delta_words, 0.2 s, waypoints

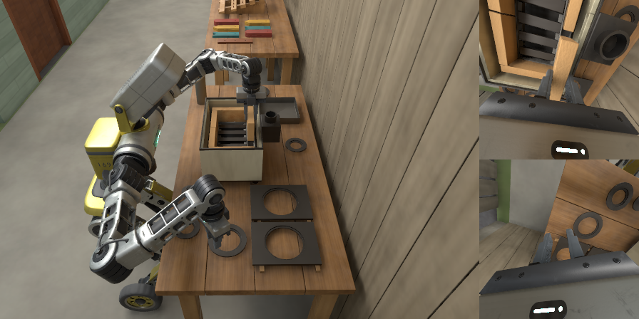R -77 815 549, -1 100 1, -55 -1 84, 29. L 40 787 1103, 0 100 -5, 100 0 1, 25. Base. Camera 1065, 0 68 73, 100 1 0

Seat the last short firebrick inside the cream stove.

R right 0 L right 1 down 14 away 4 tipaway 0 close 25 B500500500
